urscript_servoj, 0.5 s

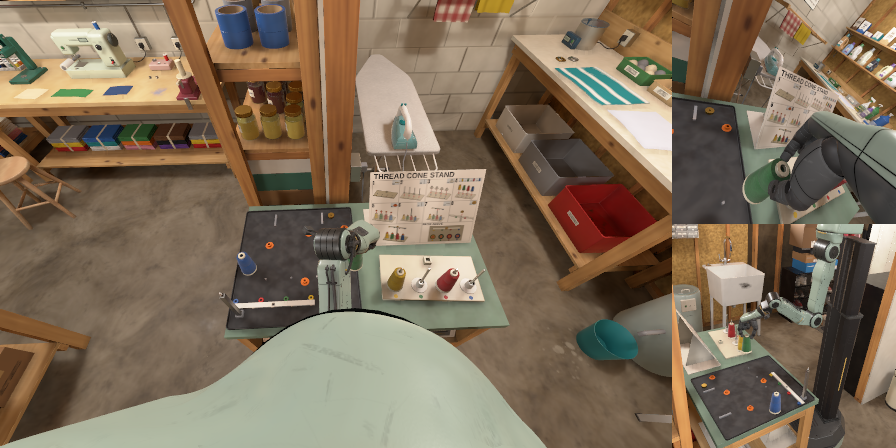R joints -14 -2 127 -26 -93 34, 524 34 1029, 5 -2 -100, 88 -48 6, 20, tips 20 28 148, 20 81 150, 8 54 75, -14 51 68. Torso joints 777. Base. Head 12 54. Camera 101 15 1747, 57 12 -81, 20 -98 0
servoj([-0.2490, -0.0310, 2.2235, -0.4482, -1.6269, 0.5946])
rq_move(210)
set_thumb([0.020, 0.028, 0.148])
set_index([0.020, 0.081, 0.150])
set_middle([0.008, 0.054, 0.075])
set_ring([-0.014, 0.051, 0.068])
set_torso([0.777])
set_base([0.000, 0.000, 0.0000])
set_head([0.2009, 0.9493])

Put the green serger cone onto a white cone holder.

servoj([0.0690, 0.0387, 2.3280, -0.2748, -1.7038, 0.3040])
rq_move(244)
set_thumb([0.021, 0.047, 0.144])
set_index([0.023, 0.062, 0.145])
set_middle([0.009, 0.055, 0.075])
set_ring([-0.014, 0.051, 0.067])
set_base([0.000, 0.000, -0.0002])
